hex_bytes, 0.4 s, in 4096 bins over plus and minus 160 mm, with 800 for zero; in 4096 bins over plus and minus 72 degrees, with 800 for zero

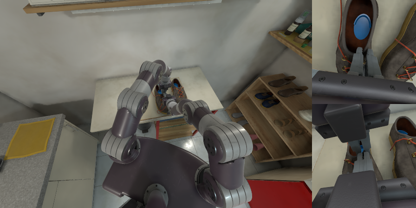R 73 730 552, -23 41 88, 97 1 25, 3. L 63 736 586, -1 100 4, 97 -1 26, 11. Base. Camera 1750, 0 84 54, 100 0 0

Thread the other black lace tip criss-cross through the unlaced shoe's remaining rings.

80A80582880083D802FFF800800800800800800E16800800800
